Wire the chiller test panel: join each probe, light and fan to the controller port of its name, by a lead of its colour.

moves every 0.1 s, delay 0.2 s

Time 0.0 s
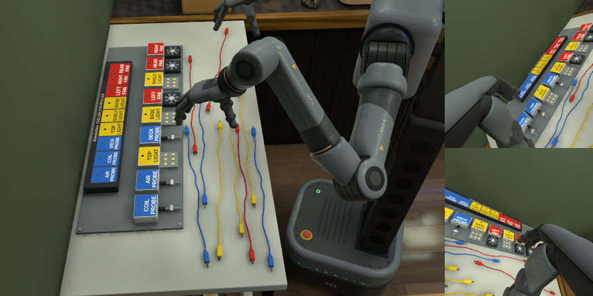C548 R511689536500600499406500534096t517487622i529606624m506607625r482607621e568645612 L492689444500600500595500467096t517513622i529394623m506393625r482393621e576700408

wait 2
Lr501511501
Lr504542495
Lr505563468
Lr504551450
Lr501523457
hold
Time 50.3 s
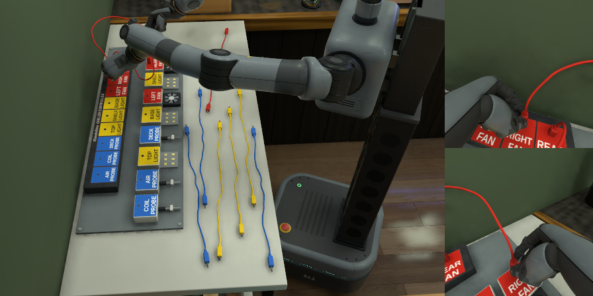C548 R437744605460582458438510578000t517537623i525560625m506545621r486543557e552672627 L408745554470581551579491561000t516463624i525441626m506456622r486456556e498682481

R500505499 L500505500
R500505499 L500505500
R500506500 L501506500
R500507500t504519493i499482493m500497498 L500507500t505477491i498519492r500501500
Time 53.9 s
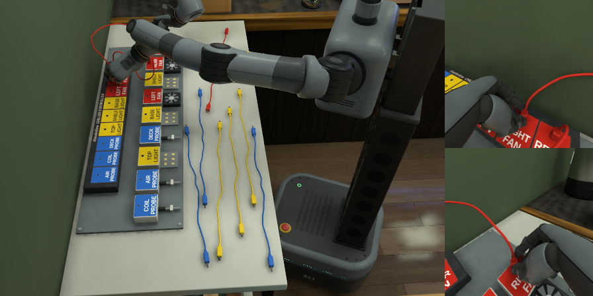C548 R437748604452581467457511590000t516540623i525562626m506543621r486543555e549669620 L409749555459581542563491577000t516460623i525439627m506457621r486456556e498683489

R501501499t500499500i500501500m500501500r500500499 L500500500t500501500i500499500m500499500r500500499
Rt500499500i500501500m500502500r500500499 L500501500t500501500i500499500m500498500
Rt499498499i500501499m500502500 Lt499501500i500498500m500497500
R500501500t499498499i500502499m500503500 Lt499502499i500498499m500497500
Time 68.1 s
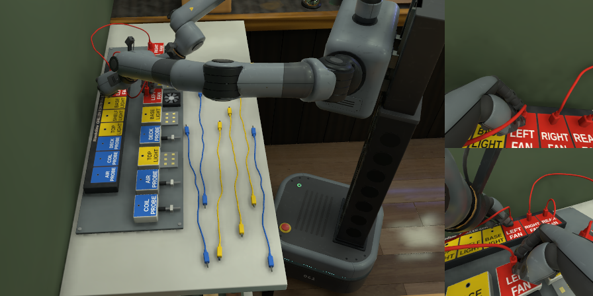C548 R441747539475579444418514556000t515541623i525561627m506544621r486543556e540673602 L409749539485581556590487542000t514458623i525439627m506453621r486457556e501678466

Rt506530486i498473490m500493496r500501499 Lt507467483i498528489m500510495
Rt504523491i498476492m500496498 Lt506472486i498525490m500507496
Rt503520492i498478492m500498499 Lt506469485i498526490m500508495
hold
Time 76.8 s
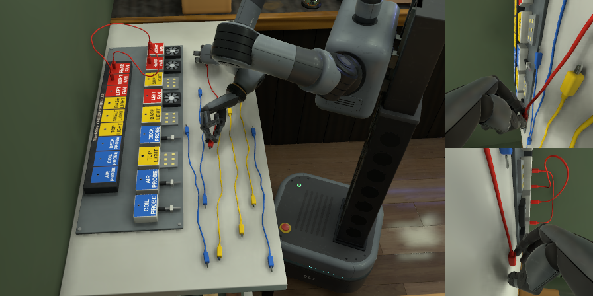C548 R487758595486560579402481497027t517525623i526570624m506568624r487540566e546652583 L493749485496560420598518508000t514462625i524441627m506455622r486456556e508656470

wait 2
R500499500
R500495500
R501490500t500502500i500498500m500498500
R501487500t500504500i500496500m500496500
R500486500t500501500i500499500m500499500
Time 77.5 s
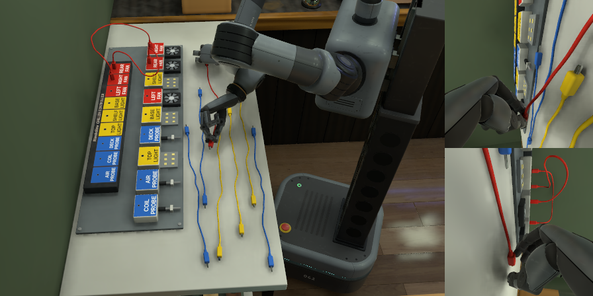C548 R487757595486560579402481497028t517525623i526569624m506569624r487540567e547650584 L493749485496560420598518508000t514462625i524441627m506455622r486456556e508656470

R500491500t501510498i500496499m500496499r500500499
Rt500501500i500499500m500498500r500500501
R500500499t501507498i500496499m500496499r500500499
Rt502518494i499491498m500491497r500500497
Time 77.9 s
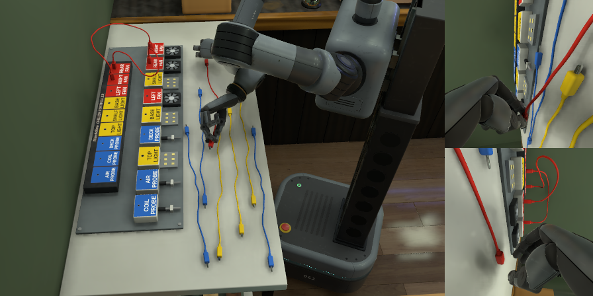C548 R487753595486560579402481497018t517531623i525565624m506565624r487540566e549648584 L493749485496560420598518508000t514462625i524441627m506455622r486456556e508656470

Rt500500501i500501500m500499500r500499500
Rt500506499i500497500m500497499r500500499
R500500498500501500500t499488504i500505502m500506503r500500502
R500501495t499491502m500504502
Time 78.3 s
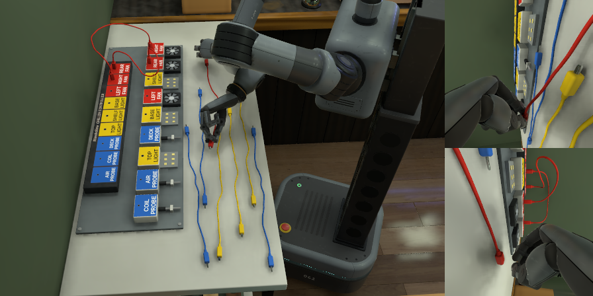C548 R487753595486560579402481497005t518539621i525561623m506560623r487540565e548648584 L493749485496560420598518508000t514462625i524441627m506455622r486456556e508656470

R499504491500501500500
R499507489500501500500
R499509491
R499510495500501500500e493511501
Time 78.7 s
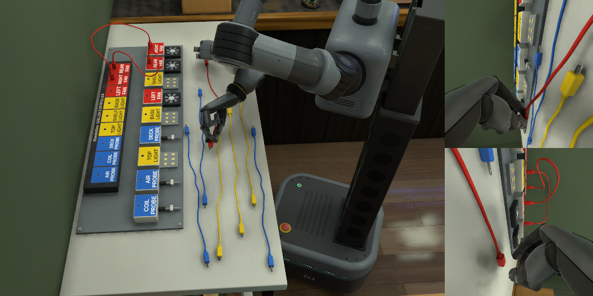C548 R487754592487560579402481498018t517530624i525564625m506564625r487540567e547650582 L493749485496560420598518508000t514462625i524441627m506455622r486456556e508656470

R500510498e493512506
R500508500e495510508
R500506500t500505500i499494500m500494500e496507506
R500503500e498504503
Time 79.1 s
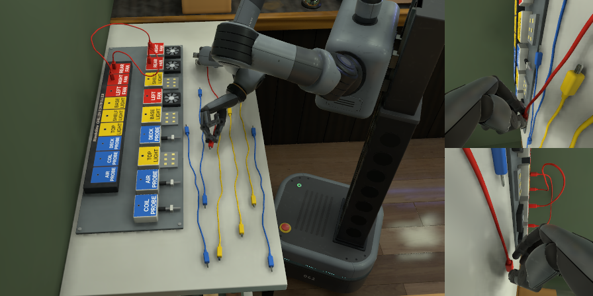C548 R486758590488560579402481499019t517529624i525564625m506564625r487540567e545654584 L493749485496560420598518508000t514462625i524441627m506455622r486456556e508656470

Rt500505500i499494500m500494500
Rt500505500i499493499m500494499
Rt500505500i499492499m500494500
Rt500499500i500496499m500495500
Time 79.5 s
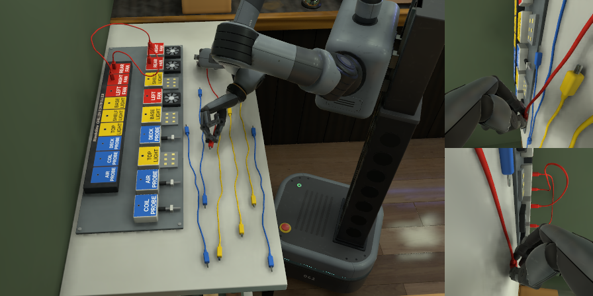C548 R486759590488560579402481499009t517534624i525561626m506558625r487540567e544655585 L493749485496560420598518508000t514462625i524441627m506455622r486456556e508656470

Rt501504498i500495498m500500499
Rt502509497i499493497m500500498r500500498
Rt502513496i499492497m500498498r500500497
Rt502511497
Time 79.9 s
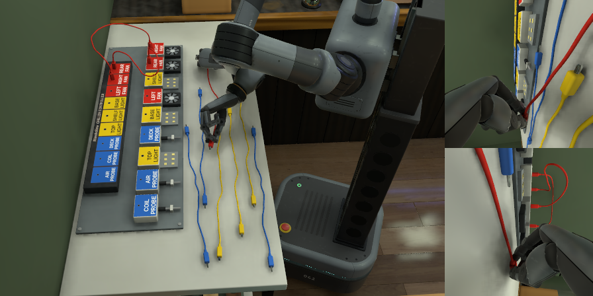C548 R486759590488560579402481499005t516534624i525559626m506553624r487540567e544655585 L493749485496560420598518508000t514462625i524441627m506455622r486456556e508656470

R501500500i499491497r500500497
R501498500t502509497r500500497
R500494500i499490497r500500497
R500489500t502506498i499492497m500502500r500500497
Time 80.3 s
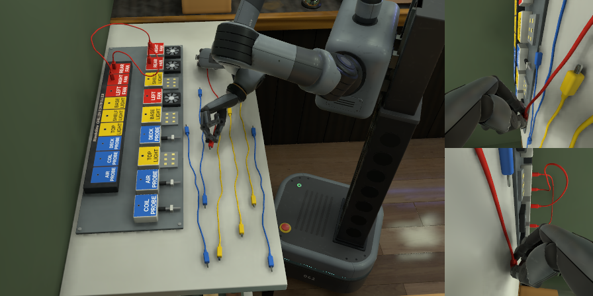C548 R486759590488560579402481499003t516537623i525560626m506551623r487540563e544655585 L493749485496560420598518508000t514462625i524441627m506455622r486456556e508656470

R501485500r500500497
R501481500i499492498m500501501
R500483500t502504499i500495499m500501501r500501499
Rr500502500
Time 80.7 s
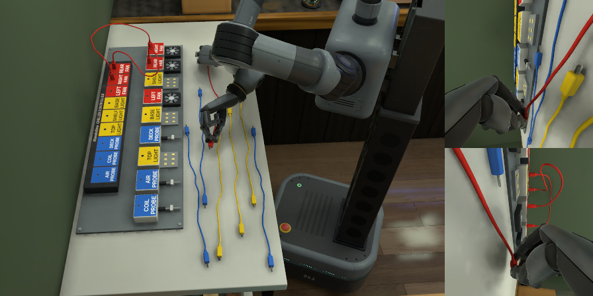C548 R486754590488560579402481499004t516536623i525559625m506553623r487540559e547650586 L493749485496560420598518508000t514462625i524441627m506455622r486456556e508656470

Lt505469487i498521493
Rr500501501
hold
R499495499498500501500t502509497i499492497m500498499r500499501 L497495502503500501500t505470488m500505497
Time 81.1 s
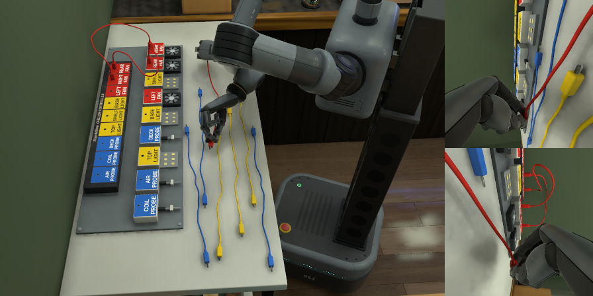C548 R486751590488560579402481499005t516535623i525559626m506553624r487542559e548649586 L493749485496560420598518508000t514462625i524441627m506455622r486456556e508656470

R496487497493501501500t503516495i499488496m500495498 L492488506507499501500
R492479496488502500500t503520493i499486495m500493497r500500499 L485479510511498501500t505471488i498520493
R490473495484502500500m500495497r500501498 L478473514515498501500m500504497
R488471494482502501500t504522491i499482493m500496497 L472470516518498502500t505471488i498519493
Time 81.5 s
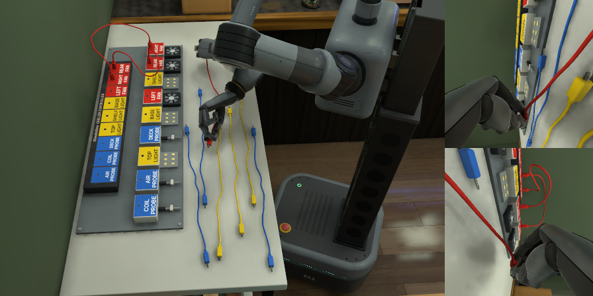C548 R485747589488565575402481502002t516537623i525559626m506550622r487541560e551645591 L491746487496566425598518511000t514462625i524442627m506455622r486456556e511653464

R487471494482503501500t505526489i498480492m500495497r500501498 L470470517518498502500
R486472493482503501500t506527487i498479491m500494496 L468471518518497502500
R485474492481503501500t506527488i498478491m500493497 L467473520518497502500
R483475491481503501500 L466475522518498502500t505473489
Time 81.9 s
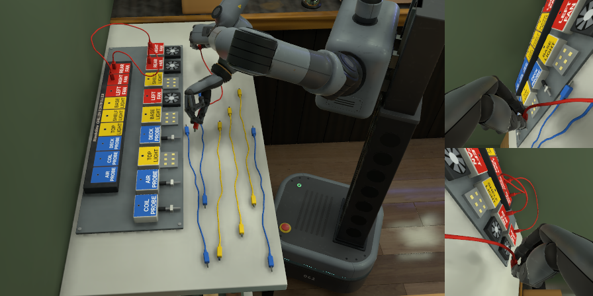C548 R480736586490582556402481510000t515539623i525560626m506548621r486543557e559639603 L479734494497583444597517519000t514462625i524441627m506454622r486456556e518650452

R482476489481502500500 L466476524519498502500
R481477488482502500500t507528487i498477490m500493496 L466477525519498502500t505470487i498523492m500507496r500501500e501499499
R480479487482503501500 L466479526518497502500t506466484i498525491m500509495
R478481486482503501500 L464481529518497502500t507462480i498527489m500511493
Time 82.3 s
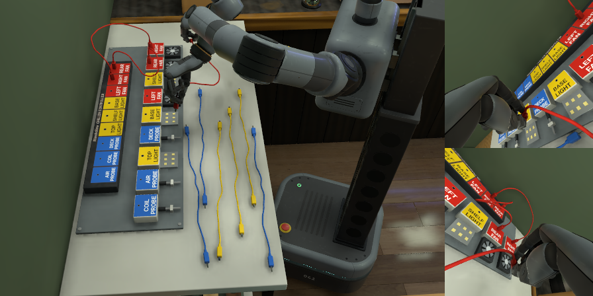C548 R473725581491594532403485519000t515539623i525560626m506547621r486543557e562640612 L464725505496595468595513527000t514461624i525441627m506454622r486456556e520650449

R477483485481502501500 L463483530519498502500t508458477i498529488m500512492
R477485485481502501500t508532484i498474489m500492495 L463485531519498502500t509454473i497531486m500514490
R477487484482503501500t507530486i498475490m500493496 L463488531518498502500t510454472i497533486m500515490
R477490483482503501500t508533483i498473488m500491494 L462491532518497502500
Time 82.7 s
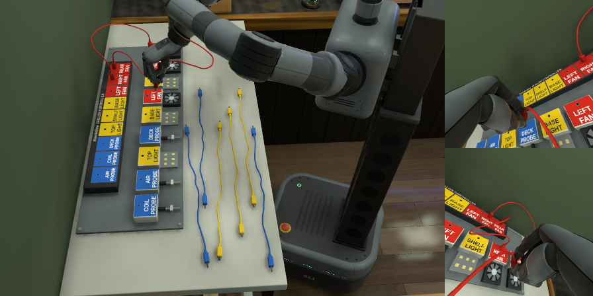C548 R463718573491599506404490526000t515539623i525560626m506546621r486543557e560646616 L448717518494600494594507534000t514460624i525441627m506454622r486457556e516651453

R477494482482502501500t509537480i498471486m500489493 L462495532519497502500e486508520
R476498481482502501500t509538478i498470485m500488492 L461500532519498502500
R475502479482503501500t510539478i497469485m500488492 L460504531518498502500
R476510476482503501500 L461512528518497502500
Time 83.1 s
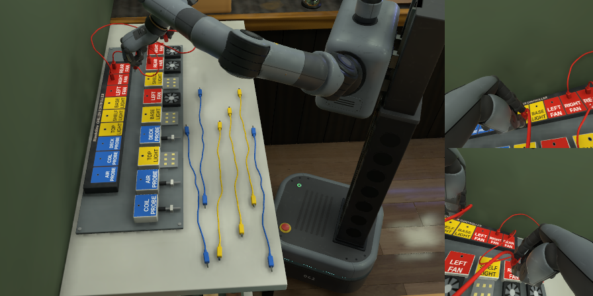C548 R453714565490597480405497532000t515539623i525560626m506546620r486543557e554653616 L432713532491597521592500539000t514461624i524441627m506455622r486457556e510655462

R477520472482503501500 L462521523518497502500
R481529470484503501500 L468531513517498502500
R486537470487502501500 L477540501514498501500
R492539472490501502500 L486543493511498501500
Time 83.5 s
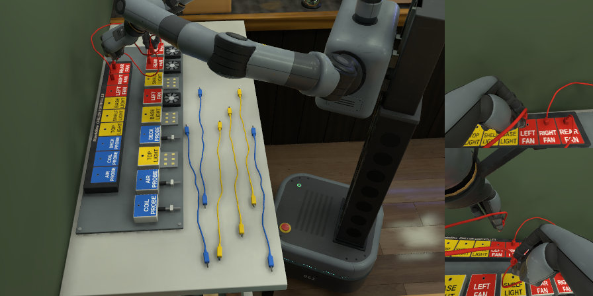C548 R443720553488589455407506536000t515540623i525560626m506546620r486543557e546665613 L415719544488589544591492541000t514460624i524441627m506455622r486457556e503666469

R496536478493501501500 L493539490508499501500
R499530485496501501500e493513490 L497532490505500501500t510456475i497532486m500514491
R500525491498501501500t509533483i498471487m500490495r500500499e495508491 L500526492t508462481i498528489m500510494r500499499
R501518495t508527488i498474489m500493497r500501498 L501519495501499500500t507469486i498524491m500507496
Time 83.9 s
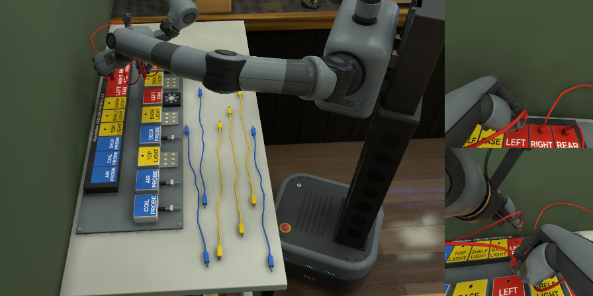C548 R440735542487582444407510536000t515540623i525560626m506546620r486543557e541675608 L409736541486582556590487542000t514461624i524441627m506455622r486457556e502675466

R501512498499500500500t507520493i498478492m500497499 L501513498t506474490i498521493m500505498
R501506499t506518493i498479492 L501507500m500505497
R500502500t506520493m500498499r500500501 Lr500500501
hold
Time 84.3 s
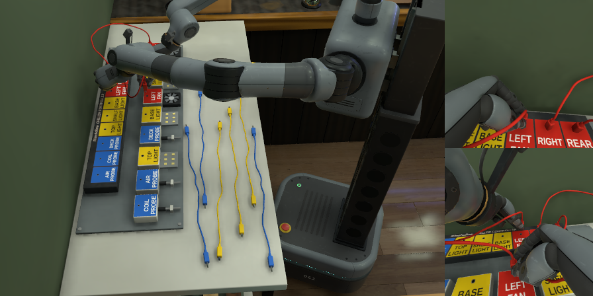C548 R440742540486581443407510536000t516538624i525559626m506545621r486544555e540677607 L409743540485581557590487542000t514462625i524442627m506455622r486456555e501677465

hold
hold
hold
hold
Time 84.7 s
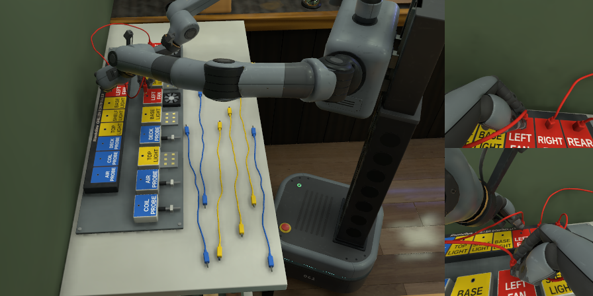C548 R440743540486581443407510536000t516537624i525559626m506545621r486544556e540677607 L409743540485581557590487542000t514463625i524442627m506455622r486456556e501677465

L500499500
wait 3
R501502500501500499500 L499500499500500498500
R501504501 L498501499499500495500
R501505500 L498502498499500494500
R500505500 L498502498499500494500
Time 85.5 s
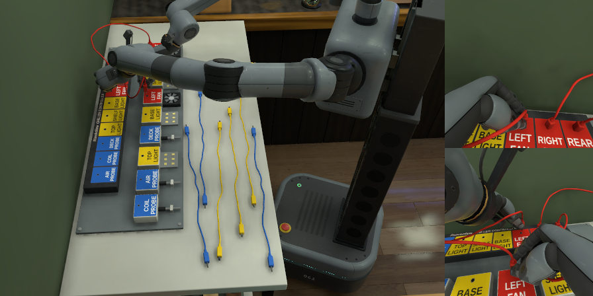C548 R440743540487581443407510536000t516537624i525559626m506545621r486544556e540678607 L409743539487581557589485542000t514463625i524442627m506455622r486456556e501678466

R501504500t503523491i498482494m500497498 L499503499500500494500
R501503501 L499504500500500495500
R500504501 L499505499
R500504500 L500503500
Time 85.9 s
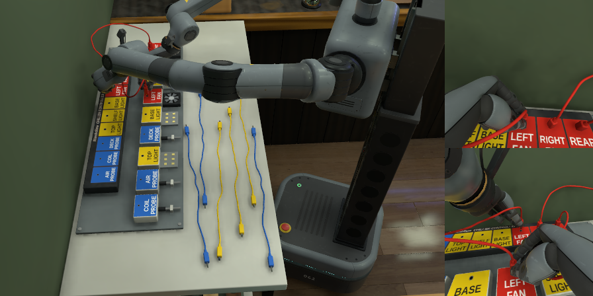C548 R440745540487582444407510536000t515538624i525560627m506545621r486544556e540678607 L408745539494582557588477542000t514463625i524442627m506455622r486456556e500681468

R500506499 L500504500
R500507499501500499500t505527489i498479492m500494497 L500505500
R500507500t505531486i498476491m500492496 L500506500
Rt506534483i498474489m500491494 L499507500
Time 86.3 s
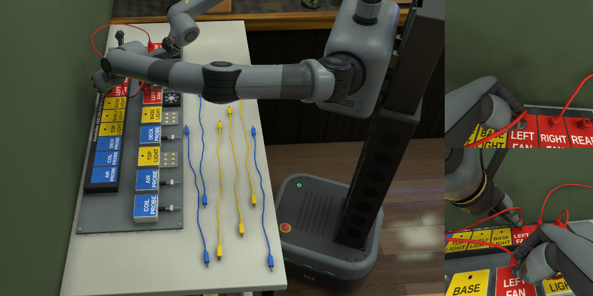C548 R440746540486581443407510537000t515538624i525560627m506546621r486544556e540679606 L408746539495582556587476542000t514463625i524442627m506455622r486456556e500682468

Rt507538480i498471488m500489493 L499506500t506468487i498522492m500506496r500501500
Rt508541476i497469486m500487491 Lt507464484i498524491m500508495
Rt508543474i497468485 L499505500t508460480i498527489m500510493
Rm500487491 Lt509456477i498529487m500512492
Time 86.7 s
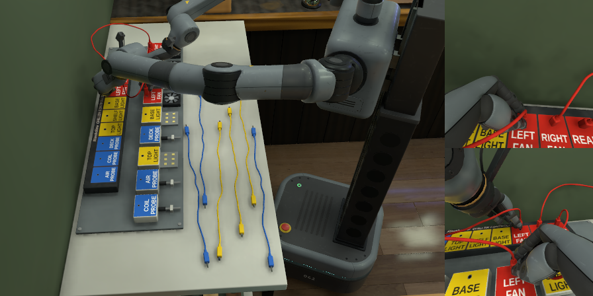C548 R440746540486582444408510537000t515539624i525560627m506545621r486544556e540679606 L408747539495582557587476542000t514462625i524442627m506455622r486457556e500682468

Lt510453474i497531486m500514491
Lt510452472i497532485m500514490
hold
R500506499
